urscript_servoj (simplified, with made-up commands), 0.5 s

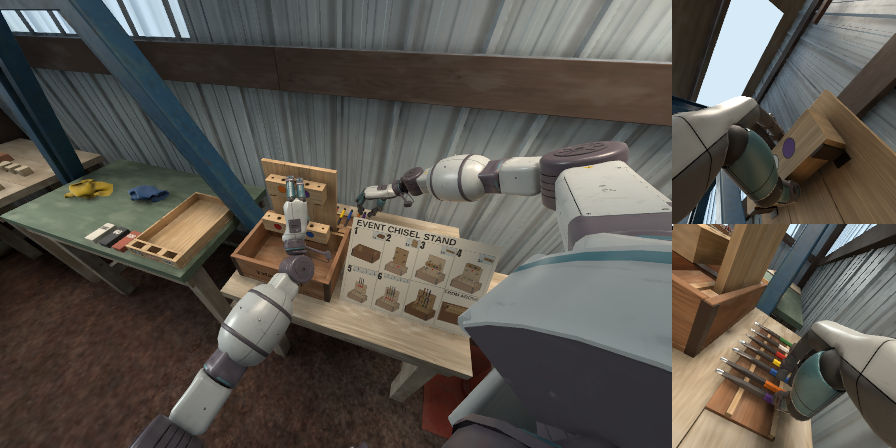R joints 81 72 -102 73 -19 31 90, 690 -558 83, 21 16 -96, 75 60 27, 17, tips 21 39 153, 30 77 155, 6 77 154. L joints 41 6 -62 88 71 45 -56, 696 -258 304, 91 -42 2, 1 -2 -100, 57, tips 21 -19 153, 30 -95 154, 6 -96 154. Torso joints 551. Base. Head -32 44. Camera 122 -44 735, 61 -38 -69, -53 -85 0
right: servoj([1.4201, 1.2501, -1.7860, 1.2817, -0.3289, 0.5352, 1.5711])
right: rq_move(218)
right: set_thumb([0.021, 0.039, 0.153])
right: set_index([0.030, 0.077, 0.155])
right: set_middle([0.006, 0.077, 0.154])
left: servoj([0.7238, 0.1068, -1.0752, 1.5303, 1.2429, 0.7922, -0.9707])
left: rq_move(134)
left: set_thumb([0.021, -0.019, 0.153])
left: set_index([0.030, -0.095, 0.154])
left: set_middle([0.006, -0.096, 0.154])
set_torso([0.551])
set_base([0.000, 0.000, 0.0000])
set_head([-0.5598, 0.7660])

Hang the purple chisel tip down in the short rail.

right: servoj([1.3806, 1.2213, -1.7705, 1.2465, -0.3070, 0.5373, 1.5331])
right: rq_move(217)
left: servoj([0.7103, 0.1202, -1.0724, 1.5569, 1.2433, 0.7887, -0.9800])
left: rq_move(105)
left: set_thumb([0.021, -0.013, 0.153])
left: set_index([0.030, -0.102, 0.154])
left: set_middle([0.006, -0.103, 0.154])
set_base([0.000, 0.000, -0.0003])
